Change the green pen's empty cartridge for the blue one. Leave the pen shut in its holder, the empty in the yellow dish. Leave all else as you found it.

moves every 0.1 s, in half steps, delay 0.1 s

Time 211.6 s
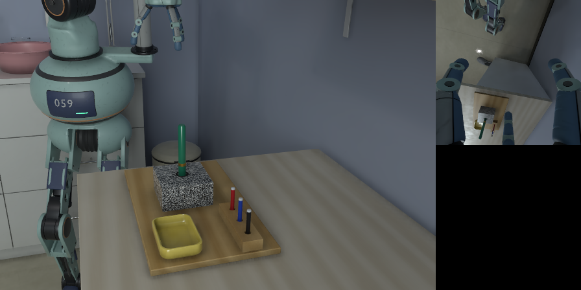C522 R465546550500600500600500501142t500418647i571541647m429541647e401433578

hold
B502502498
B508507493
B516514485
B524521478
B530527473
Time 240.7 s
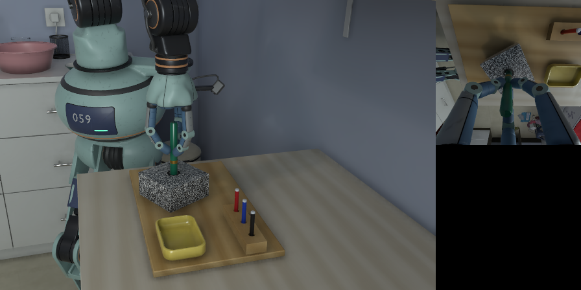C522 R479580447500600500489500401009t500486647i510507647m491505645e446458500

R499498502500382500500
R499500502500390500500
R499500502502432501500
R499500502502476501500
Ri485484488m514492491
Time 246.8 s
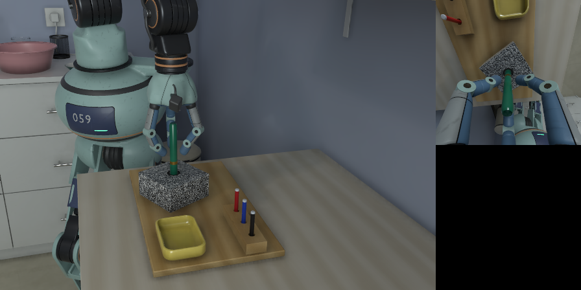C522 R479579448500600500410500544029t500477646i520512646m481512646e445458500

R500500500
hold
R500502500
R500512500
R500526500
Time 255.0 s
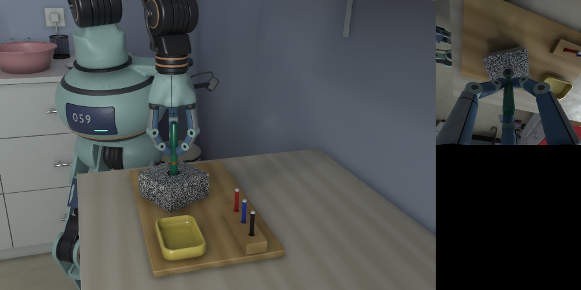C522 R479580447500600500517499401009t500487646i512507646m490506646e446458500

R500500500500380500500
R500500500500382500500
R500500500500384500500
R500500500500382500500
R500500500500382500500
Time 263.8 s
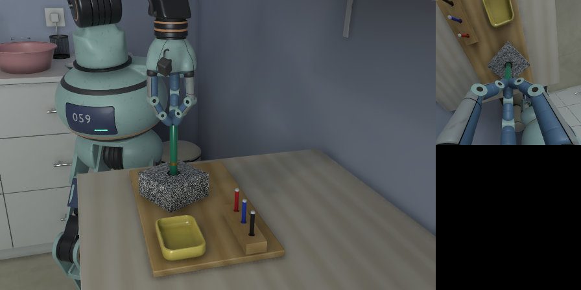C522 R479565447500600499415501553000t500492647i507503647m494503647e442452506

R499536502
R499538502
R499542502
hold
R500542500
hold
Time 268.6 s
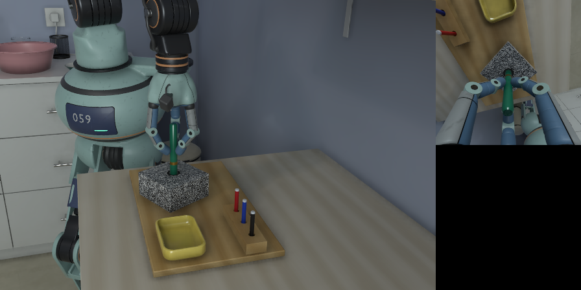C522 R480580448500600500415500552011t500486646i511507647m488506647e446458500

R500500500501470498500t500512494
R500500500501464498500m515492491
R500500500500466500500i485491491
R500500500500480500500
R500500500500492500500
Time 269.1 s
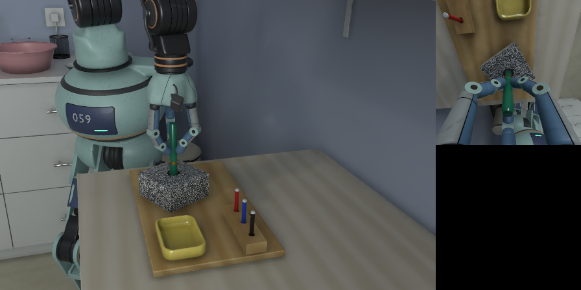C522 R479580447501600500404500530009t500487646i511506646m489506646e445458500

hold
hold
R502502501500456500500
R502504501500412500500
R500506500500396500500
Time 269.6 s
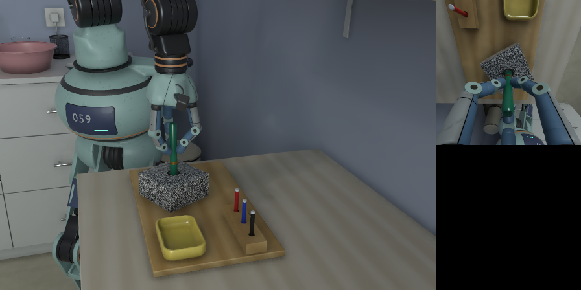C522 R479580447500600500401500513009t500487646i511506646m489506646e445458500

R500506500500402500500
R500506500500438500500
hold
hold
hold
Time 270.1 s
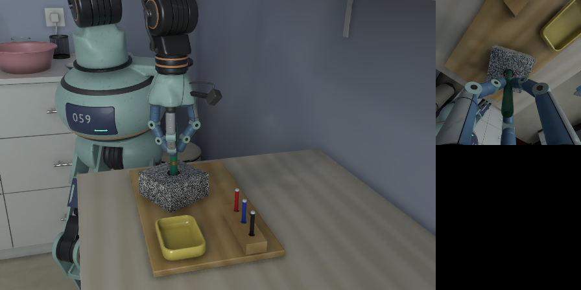C522 R480580447500600500414500449009t500487646i511506646m489506646e446458500

hold
R499506502500456500500
R499506502500412500500
R500506500500394500500
R500506500500402500500
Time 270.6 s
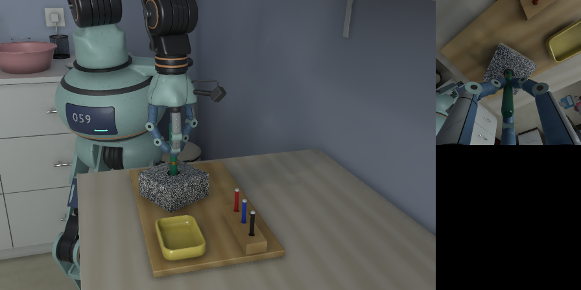C522 R479580448500600500435500424009t500487646i511506646m489506646e446458500

R500506500500438500500
hold
hold
R499506502
R499506502502494501500
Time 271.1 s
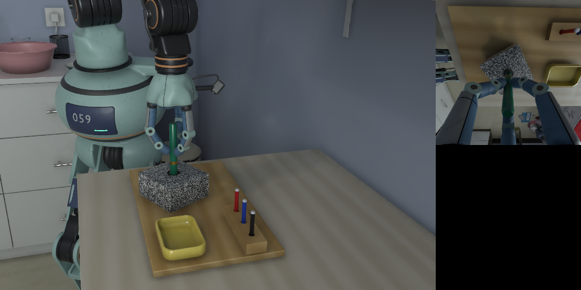C522 R480580447500600500477500403009t500487646i511506646m489506646e445458500

R499506502502456501500
R500506500500416500500
R500506500500398500500
R499506502500402500500
R499506502500438500500
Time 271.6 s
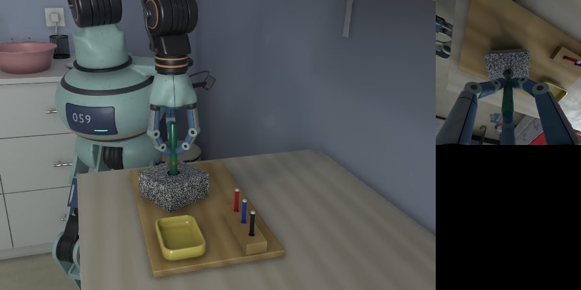C522 R479580447500600500529500404009t500487646i511506646m489506646e446458500

R500506500500478500500
hold
hold
R499506502502456501500
R499506502500412500500
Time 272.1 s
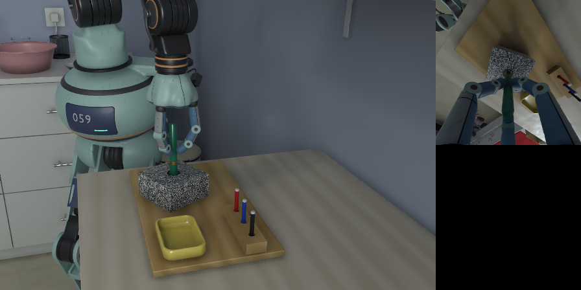C522 R480580447501600500554499416009t500487646i511506646m489506646e445458500

R500506500500398500500
R500506500500400500500
R500506500500438500500
hold
hold
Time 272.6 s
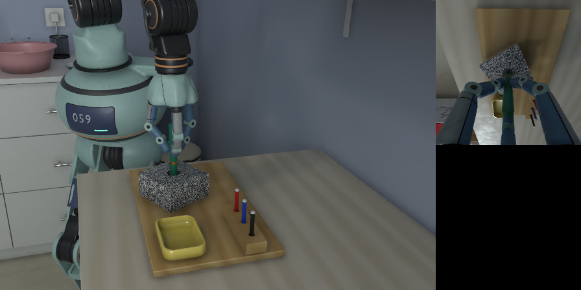C522 R480580447501600500598499479009t500487646i511506646m489506646e445458500

hold
R499506502500456500500
R499506502500410500500
R499506502500394500500
R500506500500402500500i486490490m514492491
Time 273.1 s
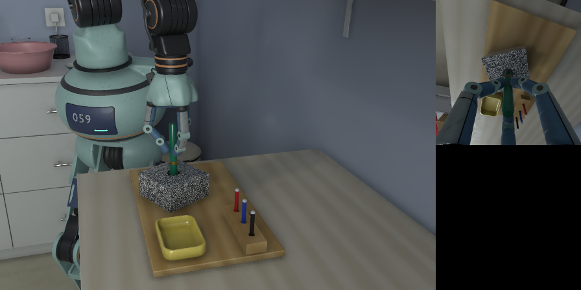C522 R480580448501600500599499513009t500487646i511506646m489506646e445458500

R500506500499440502500
hold
R499506502502496501500
hold
R498504499500502500500
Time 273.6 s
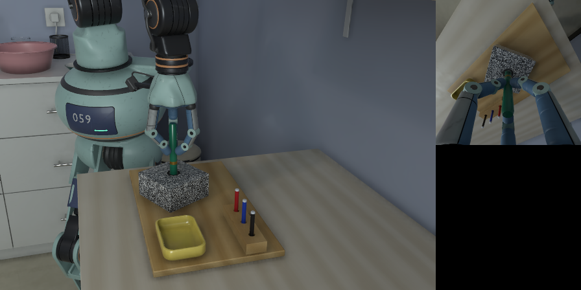C522 R480580448500600500582500557009t500487646i511505646m489506646e446458500

R500504500
hold
R500506500500494500500
R500506500500456500500
R499504502500416500500
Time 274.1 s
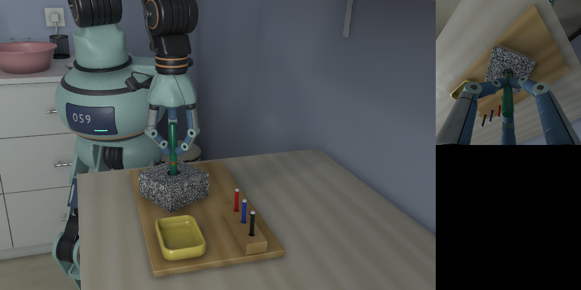C522 R480580447500600500581500559009t500487646i511505646m489506645e446458500

R499504502500398500500
R500506500500402500500
R500506500500438500500i485491491m513492492
R499504502502478501500
hold
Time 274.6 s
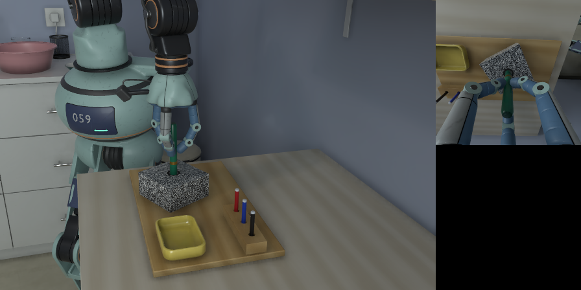C522 R480580447501600500518500598009t500487646i511506645m489506646e445458500

R500506500
hold
R500502500
R500498500
R500498500
R500498500
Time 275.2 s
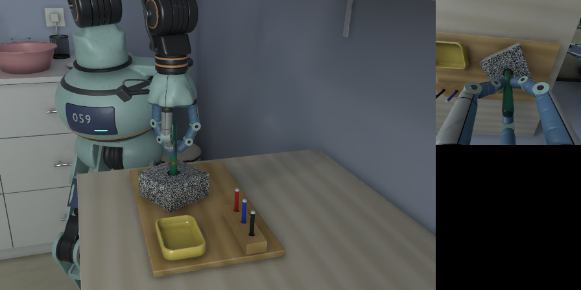C522 R479580448500600500516500599009t500487646i511506646m489506646e445458500

R500496500
R500496500
hold
hold
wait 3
R500492500
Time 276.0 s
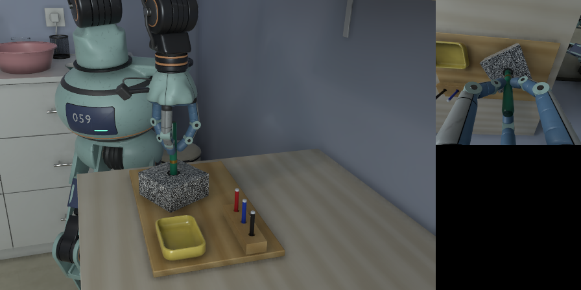C522 R479579448500600500516500599009t500487646i511506646m489506646e445458500

R500484500
R500478500
R500476500
R500476500
R500482500
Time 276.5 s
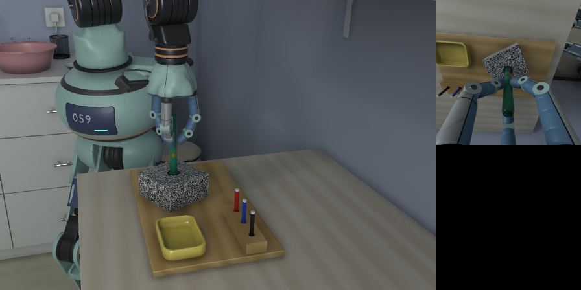C522 R479575448500600500517500599009t500487646i511506646m489506646e444456502

R500490500
hold
hold
Rt500513493i486491491
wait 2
R500506500
R500514500
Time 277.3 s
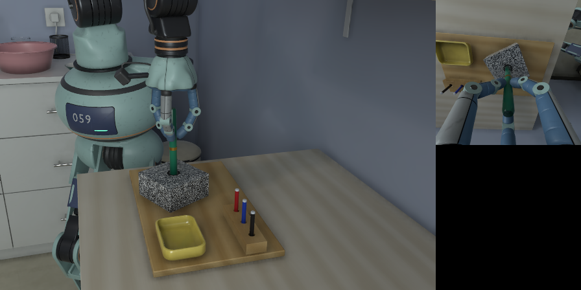C522 R479572448500600500517500599009t500487646i511506646m489506646e444455503

R500520500
R500522500
R500520500
R500514500
R500512500
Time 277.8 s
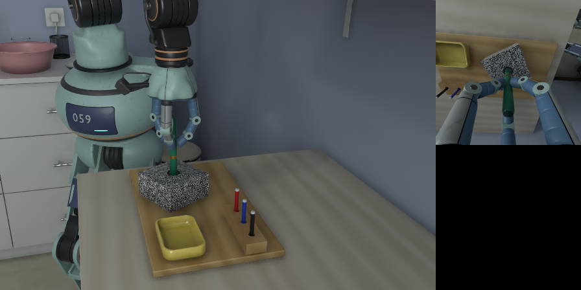C522 R479577447500600501516499599009t500487646i511506646m489506646e445457501

R499510502
R499508502
R500508500
hold
hold
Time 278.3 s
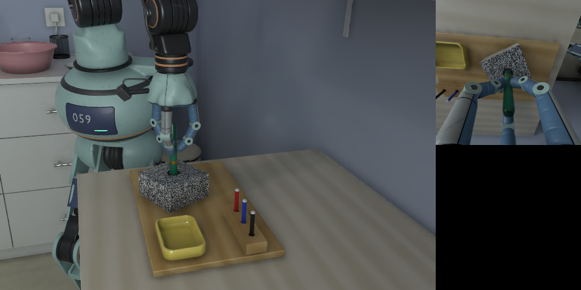C522 R479580448500600500516499599009t500487646i511506646m489506646e445458500

hold
R500504500
R500506500
R500508500
R500510500
hold
R500510500500500500500
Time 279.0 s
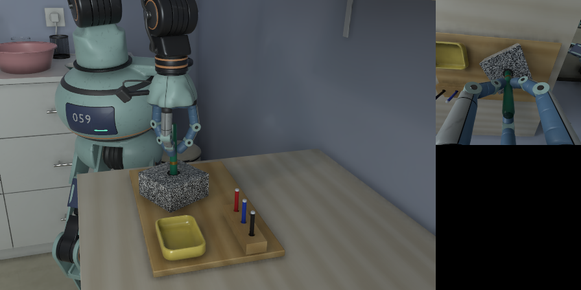C522 R479580447500600500516500599009t500487645i511506646m489506645e446458500

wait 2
R499512502
R499514502
R499516502
R500518500
R500518500
hold
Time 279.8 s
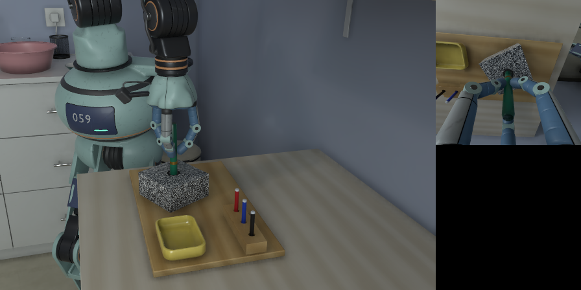C522 R480581447501600500516500599009t500487645i511506645m489506645e446459499

Ri486492492m513491493
hold
hold
R499502502
R499492502
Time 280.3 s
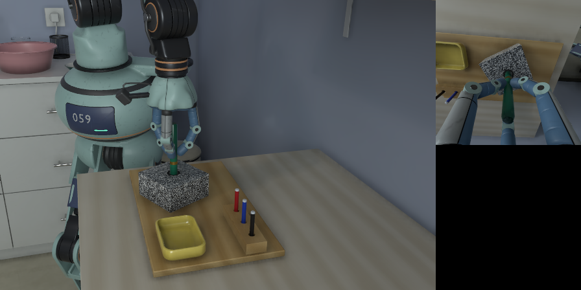C522 R480581447501600500516500599009t500488645i511506645m488506646e446459499

R500480500
R500468500
R500464500
R500466500m515492492
R500468500
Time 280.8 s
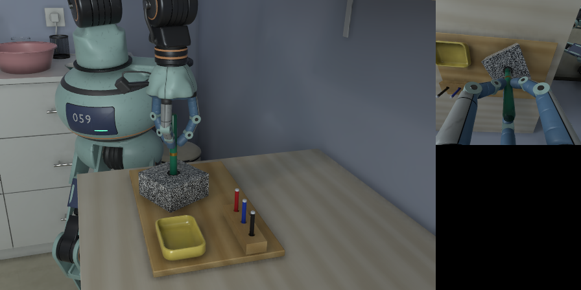C522 R479575448500600500517500599009t500488645i511506645m488506646e444456502

R500466500
R501470498
R500476500
R500486500
hold
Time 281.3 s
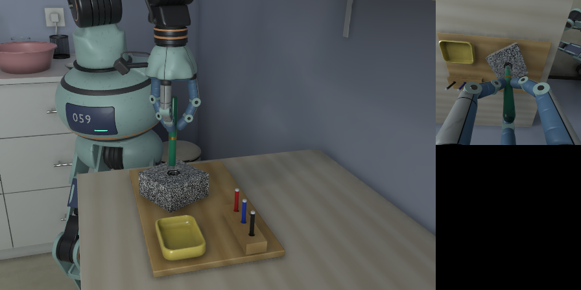C522 R479567448500600500517500599009t500488645i511507645m488506646e442452505

hold
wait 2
R502506501t500511494m515492491
R502512501
R502516501
R500518500
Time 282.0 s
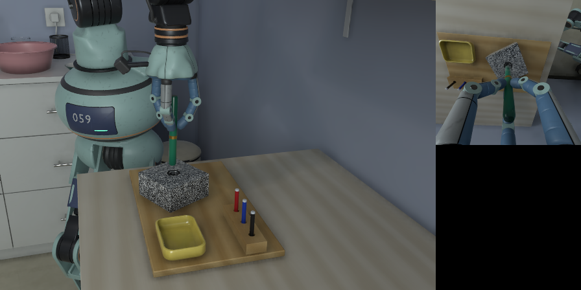C522 R480568448500600500516500599009t500488645i511506646m488506646e443453505

R500518500
R500518500
R499516502
R500514500
R500508500
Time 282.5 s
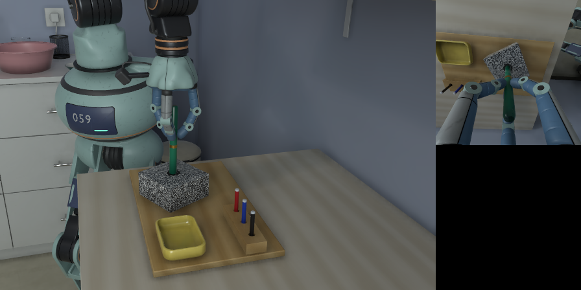C522 R480572448500600500516500599009t500488645i511506646m489506646e444455503

hold
hold
R500508500
R500518500
R498524499i486492492m516492490
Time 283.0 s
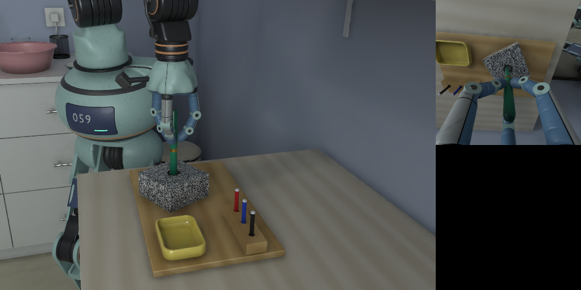C522 R480575448500600500516500599009t500488645i511506646m489506646e444455502

R498524499
R498520499
R500514500
R500512500
R500510500
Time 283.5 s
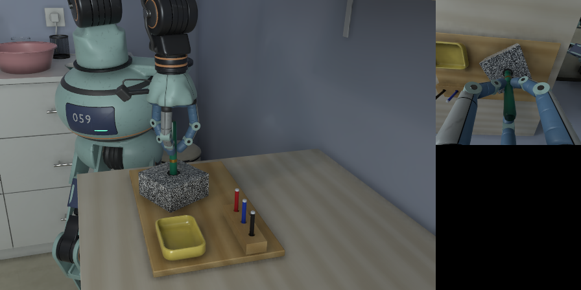C522 R479580448500600500516500599009t500488645i511506646m489507646e445458500

hold
hold
hold
R500494500500516500500
R498488499500530500500
R499486497500536500500
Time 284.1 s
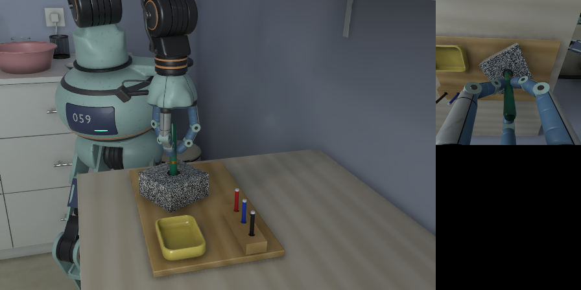C522 R479580448500600500524500597009t500488645i511506646m489507646e445458500

R500488500500536500500
R500498500500530500500
R500508500500520500500
R500512500500510500500
R500512500
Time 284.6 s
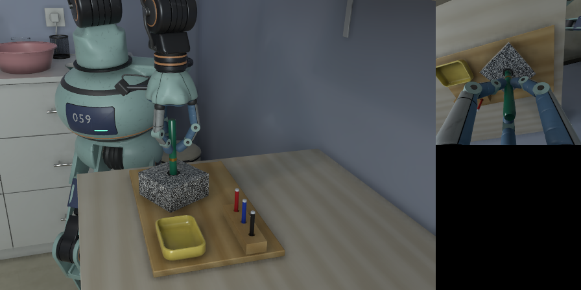C522 R479579447501600500549500587009t500488645i511506646m489507646e445458500

R500510500t500511495i485492491m515491491
R500508500
hold
hold
R499496502500516500500
